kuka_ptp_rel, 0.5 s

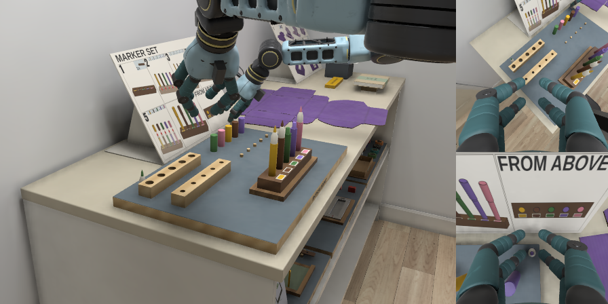R joints 59 25 -59 50 46 -53 114, 714 -257 67, 54 0 -84, 0 -100 0, 19, tips 19 -18 131, 19 18 131, -19 18 131, -19 -17 131. L joints 106 74 -105 111 -80 56 -101, 521 250 249, 38 -39 -84, -71 -71 1, 20, tips 19 18 131, 19 -18 131, -19 -18 131, -19 18 131. Torso joints 730. Base. Camera 151 905 456, 41 -84 -37, -89 -45 3

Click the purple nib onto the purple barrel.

R: GRIP(0.4)
R: SET_thumb({thumb_x 0.0, thumb_y 7.7, thumb_z 0.0})
R: SET_index({index_x 0.0, index_y -7.3, index_z 0.0})
R: SET_middle({middle_x 0.0, middle_y -7.3, middle_z 0.0})
R: SET_ring({ring_x 0.0, ring_y 7.3, ring_z 0.0})
L: GRIP(20.1)
